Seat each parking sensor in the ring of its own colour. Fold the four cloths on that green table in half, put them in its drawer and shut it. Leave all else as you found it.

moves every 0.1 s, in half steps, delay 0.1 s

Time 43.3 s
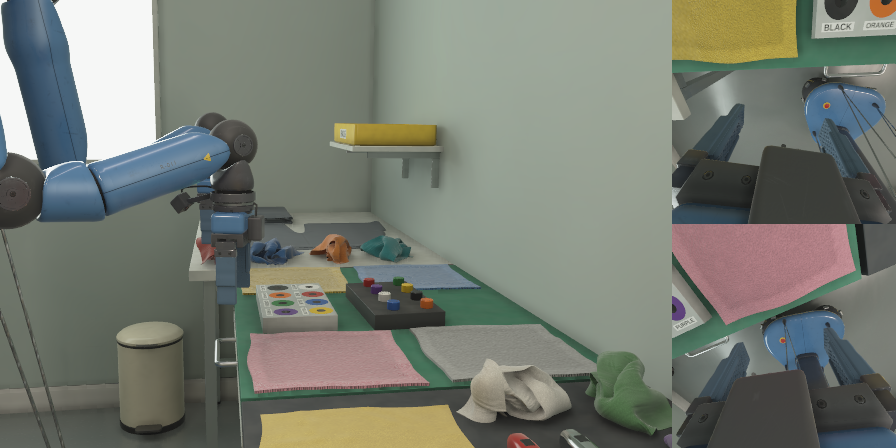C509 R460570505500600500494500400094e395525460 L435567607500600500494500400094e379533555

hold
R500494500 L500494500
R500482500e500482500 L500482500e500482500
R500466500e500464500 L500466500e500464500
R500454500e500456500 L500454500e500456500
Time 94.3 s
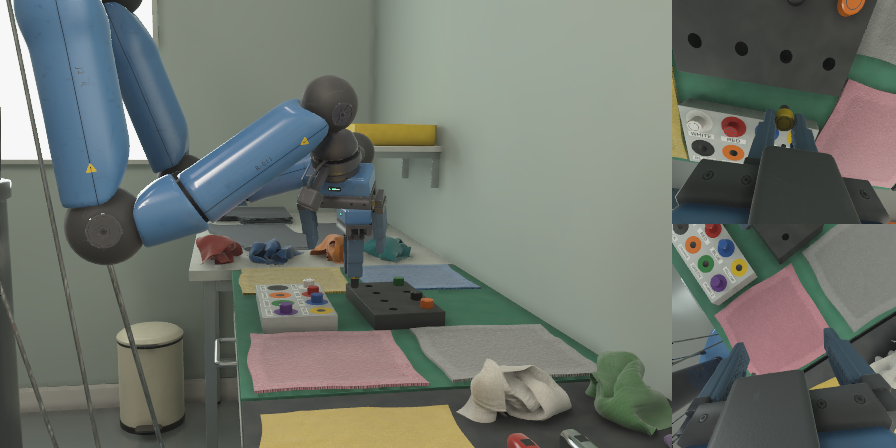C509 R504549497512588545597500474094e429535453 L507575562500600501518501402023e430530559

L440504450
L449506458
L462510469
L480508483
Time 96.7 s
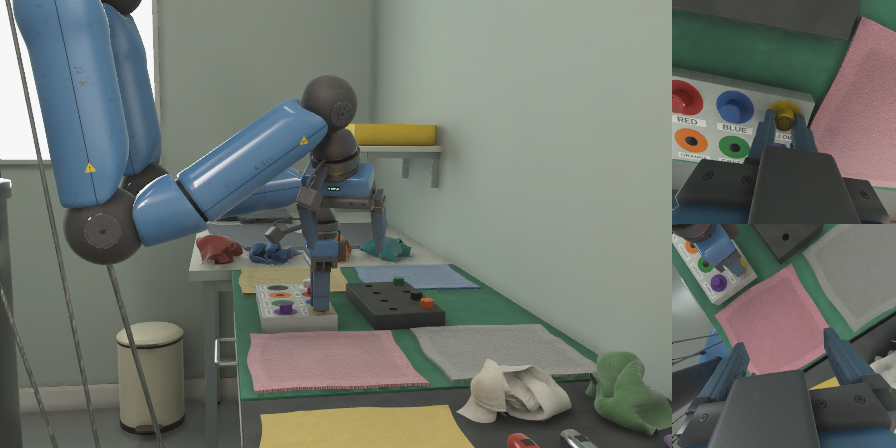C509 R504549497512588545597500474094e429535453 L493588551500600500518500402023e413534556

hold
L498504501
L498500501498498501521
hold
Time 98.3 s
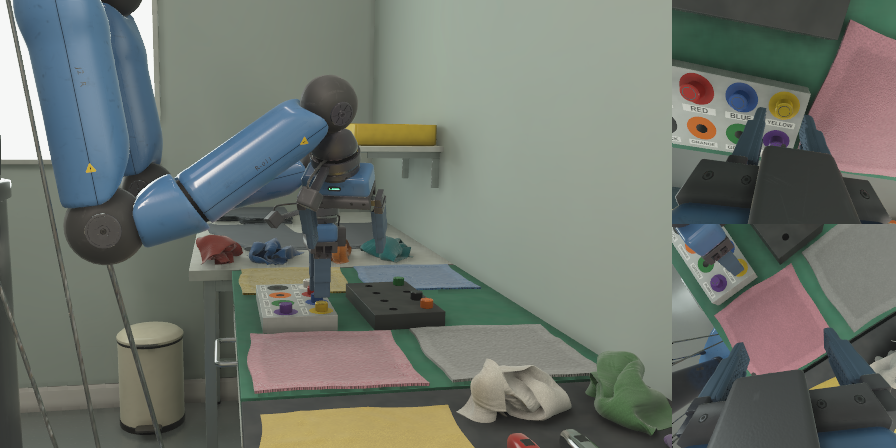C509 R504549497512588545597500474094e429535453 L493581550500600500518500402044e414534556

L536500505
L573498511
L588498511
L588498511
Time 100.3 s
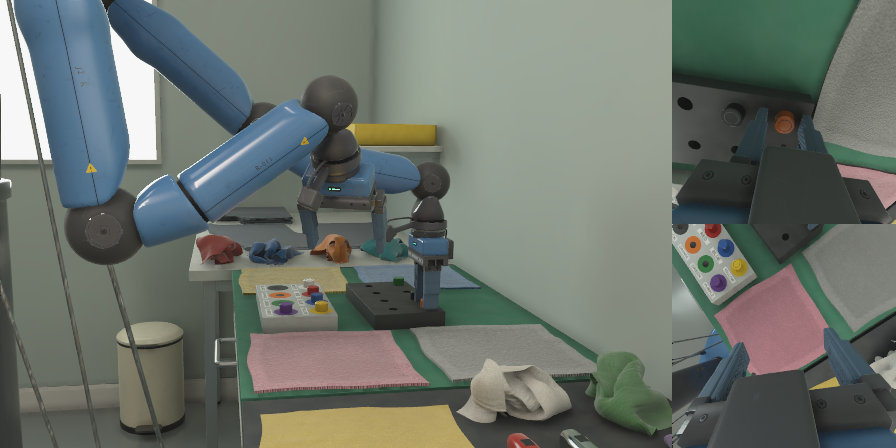C509 R504549497512588545597500474094e429535453 L543588558500600500518500402040e467506557

hold
hold
hold
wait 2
L500486500
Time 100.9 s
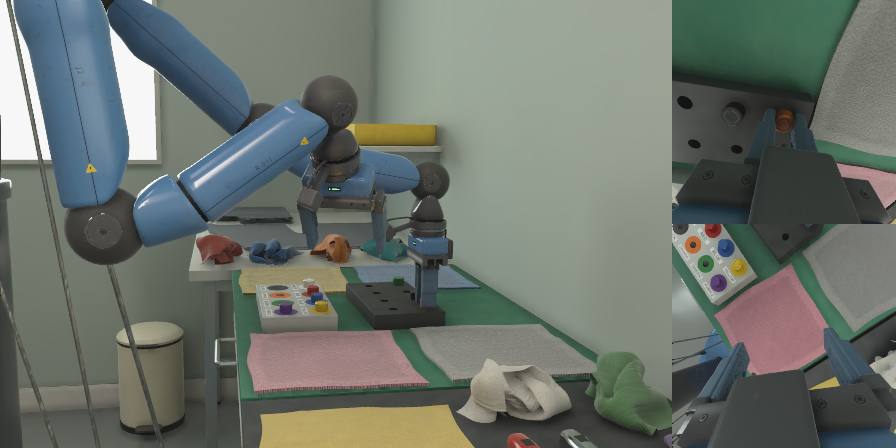C509 R504549497512588545597500474094e429535453 L543588558500600500518500402023e466507557

L500474500
L500468500
L498468501
L496464501
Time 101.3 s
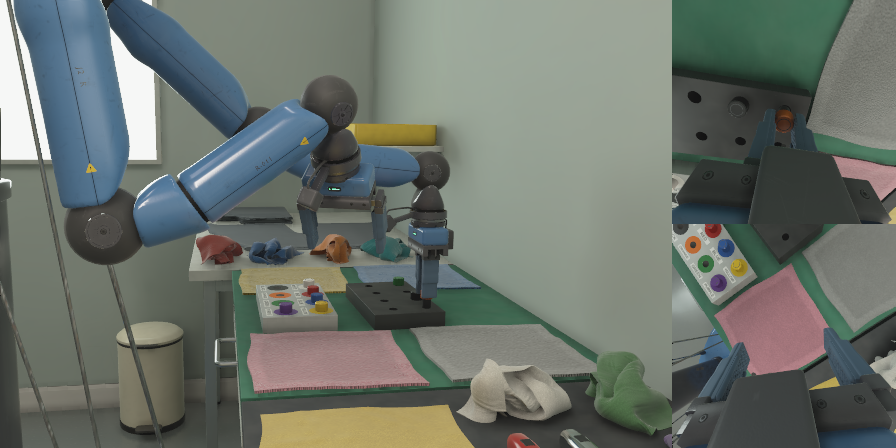C509 R504549497512588545597500474094e429535453 L543583558500600500518500402023e465508557

L490462503
L476470508
L460482513
L439492515
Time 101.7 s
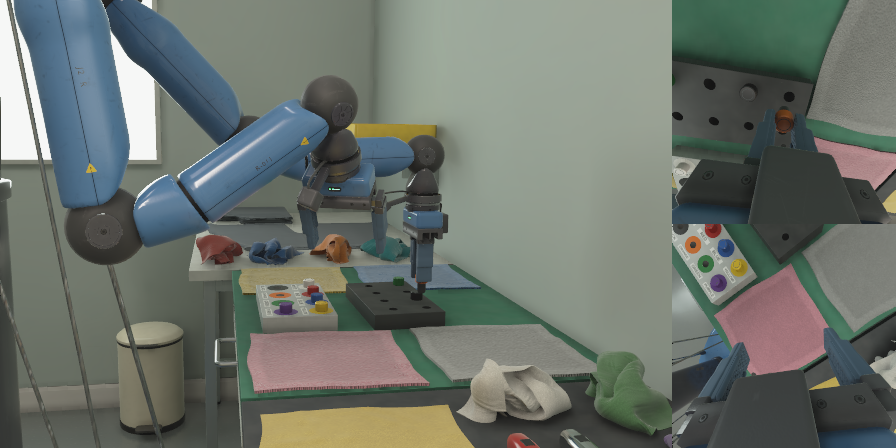C509 R504549497512588545597500474094e429535453 L539576559501600500518500402023e460512558

L426500521
L420502523
L420502523
L421502521
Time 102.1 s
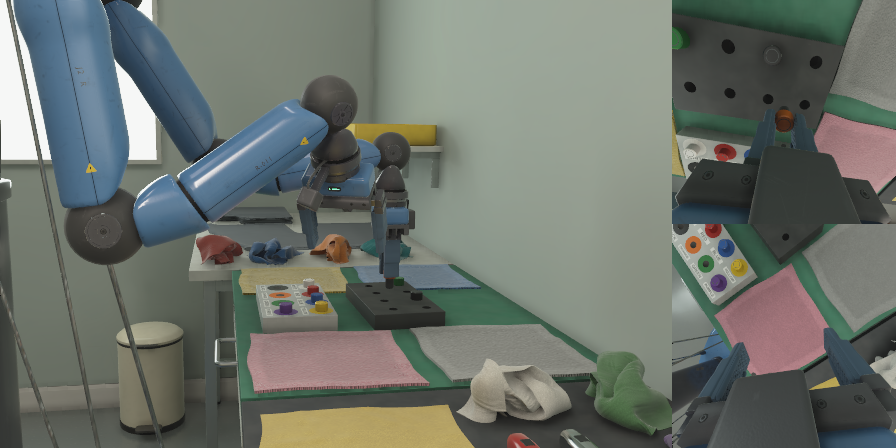C509 R504549497512588545597500474094e429535453 L524575563501600500518500402023e446523559

L421502521
L421502521
L422502523
L421500521
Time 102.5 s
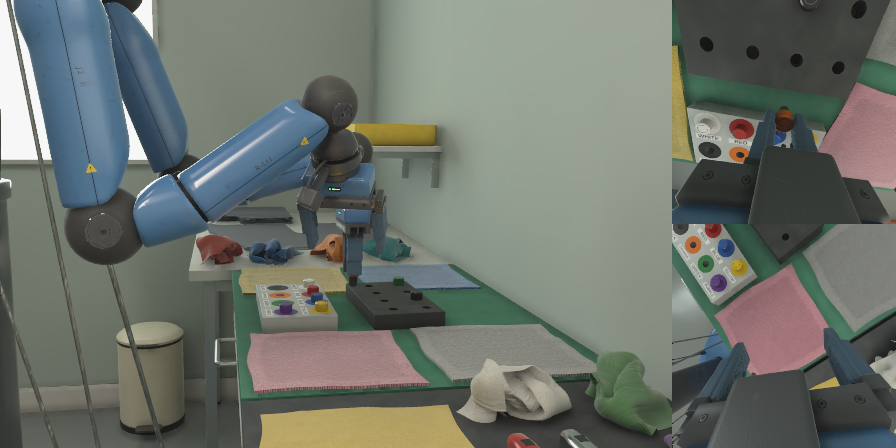C509 R504549497512588545597500474094e429535453 L506576568501600500518500402023e429530560

L421500521
L421502521
L422502523
L422502523
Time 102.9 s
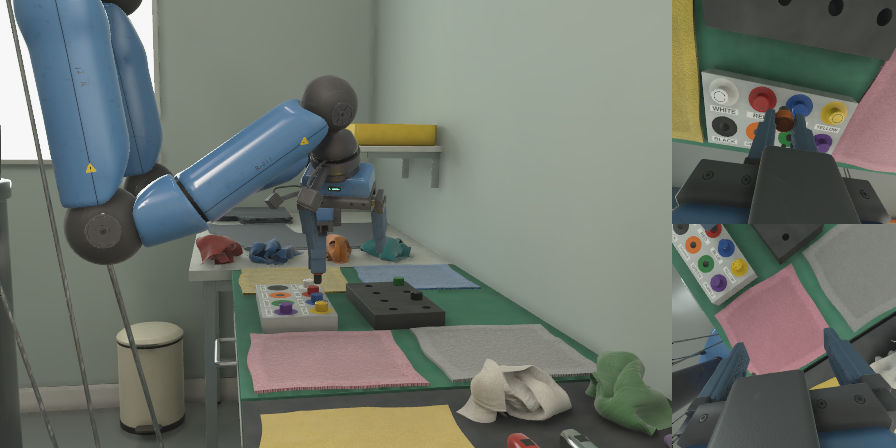C509 R504549497512588545597500474094e429535453 L489576573501600500518500402023e414534559

L426502521
L436506518
L452510513
L475508506
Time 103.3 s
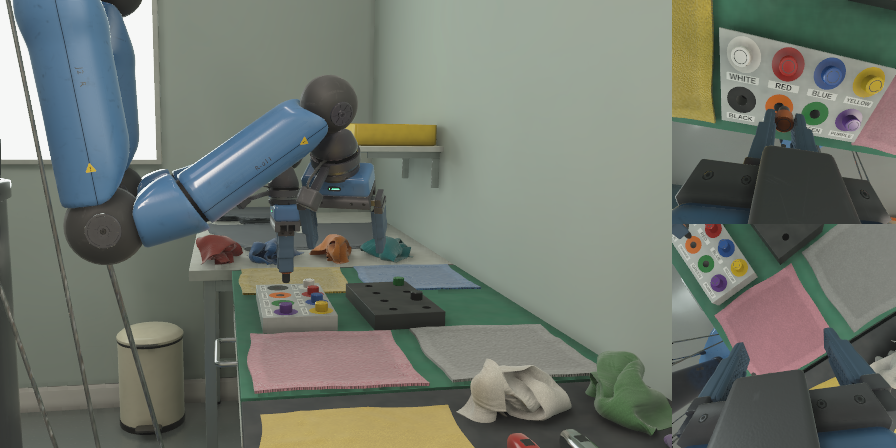C509 R504549497512588545597500474094e429535453 L474577577501600500518500402023e399535557

hold
hold
hold
hold
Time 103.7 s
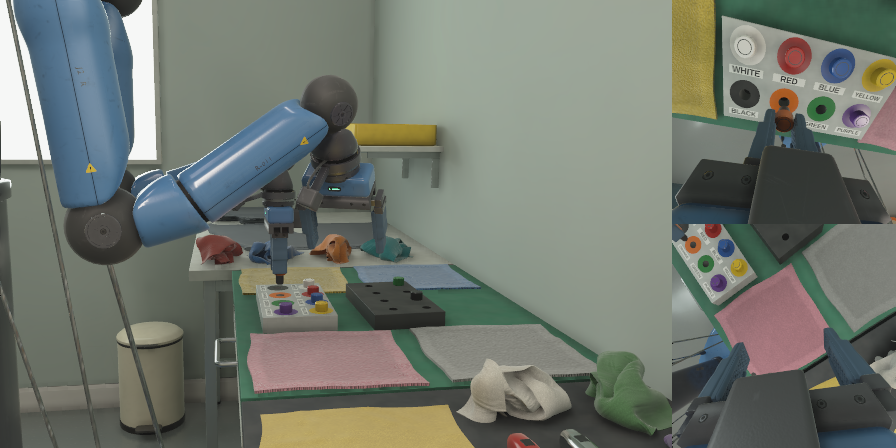C509 R504549497512588545597500474094e429535453 L472577577500600500518500402023e396535556

L500508500
L500516500
L501520502
L501520502
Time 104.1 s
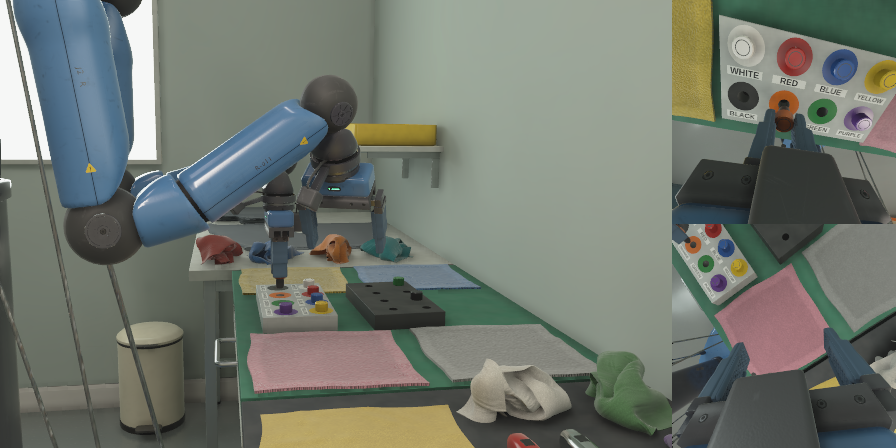C509 R504549497512588545597500474094e429535453 L472580577500600500518500402023e396535556

L500516500
L500512500
L500510500
L500510500
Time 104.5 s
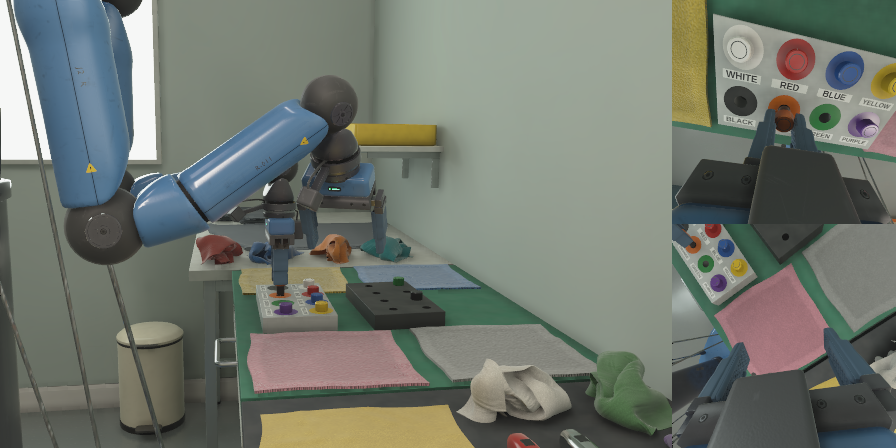C509 R504549497512588545597500474094e429535453 L472583578500600500518500402023e396535556

L499512498
L500514500
L500516500
L500516500
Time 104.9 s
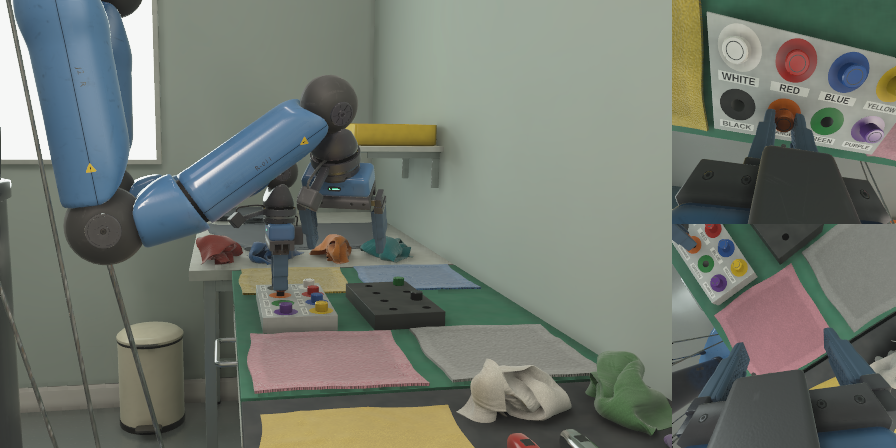C509 R504549497512588545597500474094e429535453 L472586578500600500518500402023e396535556

L500512500
L500508500
L500508500
L500510500
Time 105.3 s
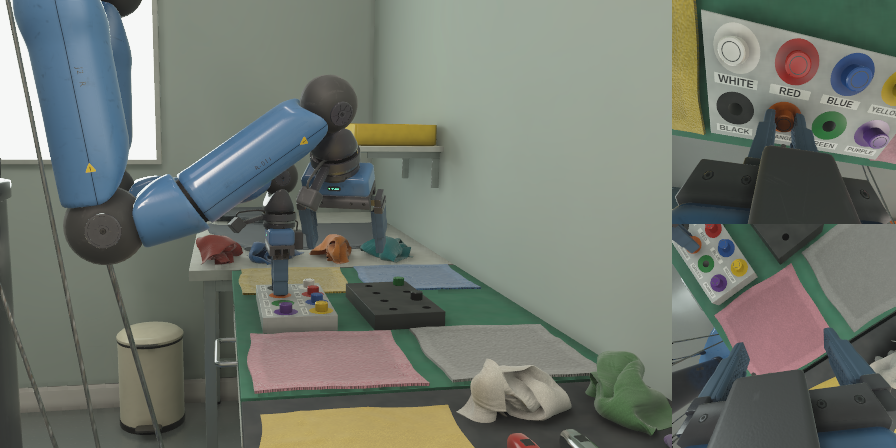C509 R504549497512588545597500474094e429535453 L472588578500600500518500402023e395535556

hold
hold
L500506500
L500502500498500501521
hold
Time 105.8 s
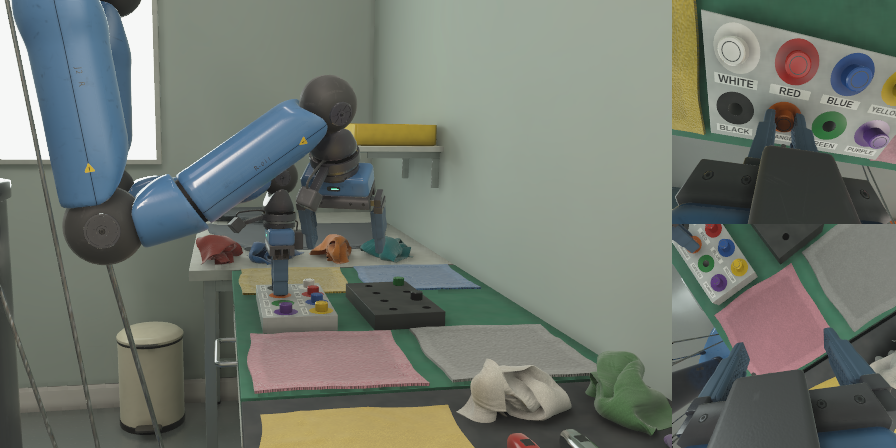C509 R504549497512588545597500474094e429535453 L472588578500600500518500402023e396535556

L500502500500500500500
hold
hold
hold
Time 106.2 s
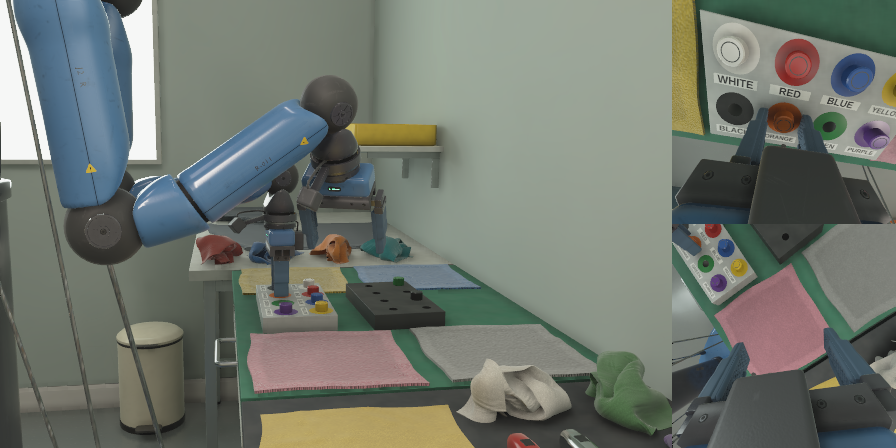C509 R504549497512588545597500474094e429535453 L472589578500600500518500402044e396535556

L499496498
L499484498
L500474500
L501468502
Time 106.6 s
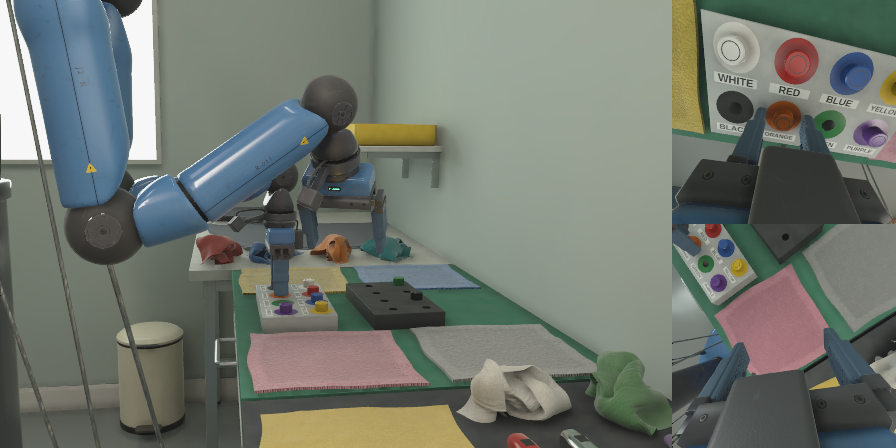C509 R504549497512588545597500474094e429535453 L472587577500600500518500402044e396535556

L500470500
L500482500
L500494500
hold
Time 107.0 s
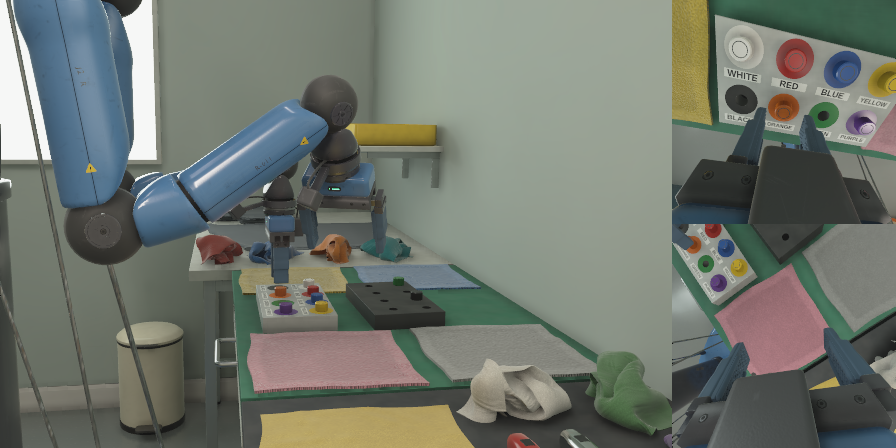C509 R504549497512588545597500474094e429535453 L472582577500600500518500402044e396535556

hold
L536500498
L571498495
L587498493
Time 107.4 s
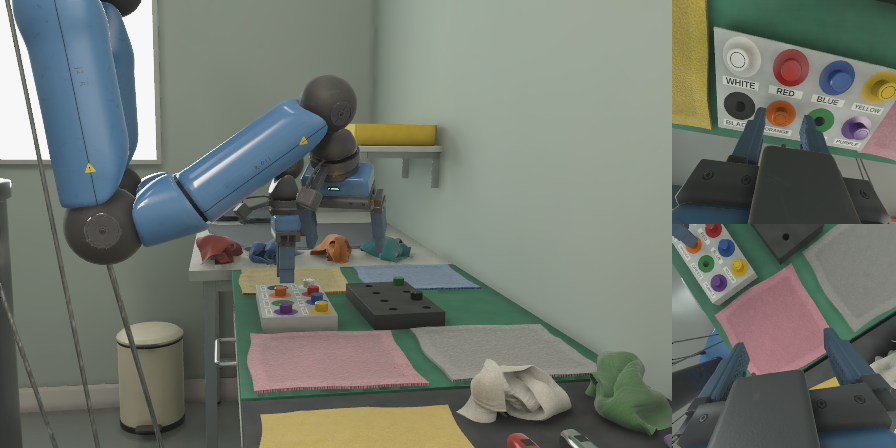C509 R504549497512588545597500474094e429535453 L478581577500600500518500402044e399535557

L587500493
L584498492
L581498492
L582498493
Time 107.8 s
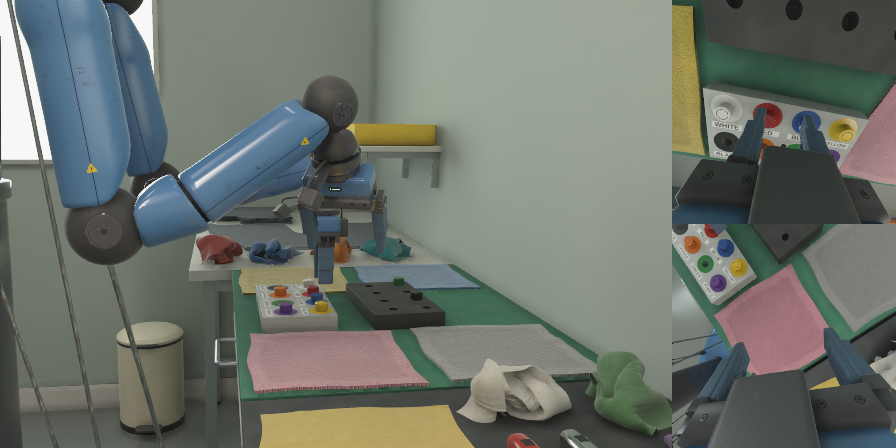C509 R504549497512588545597500474094e429535453 L496581576500600500518500402044e417534560

L582498493
L584498495
L585498494
L584496492
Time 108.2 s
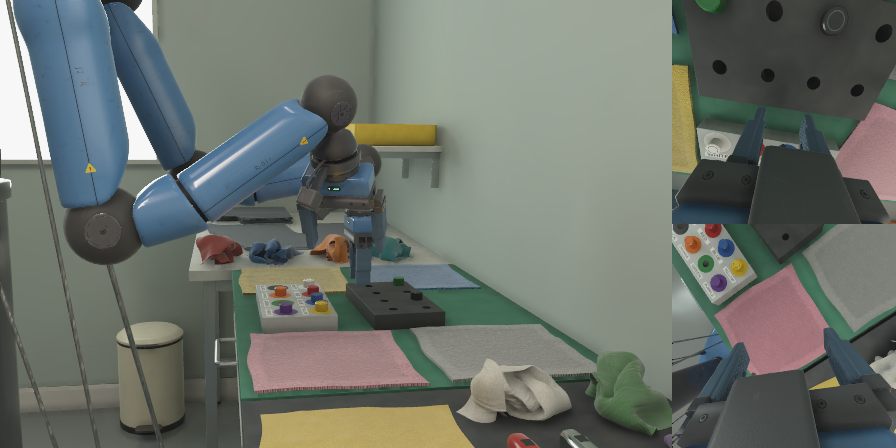C509 R504549497512588545597500474094e429535453 L515581574499600500518500402044e434528562

L582496493
L582498493
L580500493
L559506496
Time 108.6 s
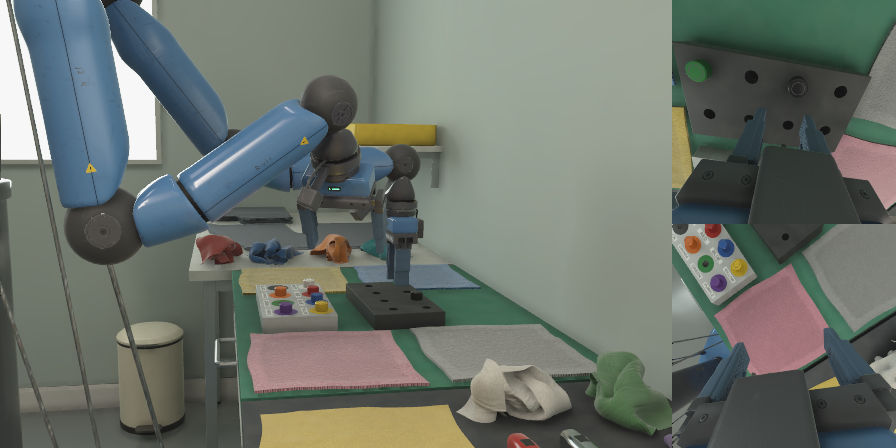C509 R504549497512588545597500474094e429535453 L533581573499600500518500402044e452519563

L535512496
L516522498
L504526499499500498496
L498524501
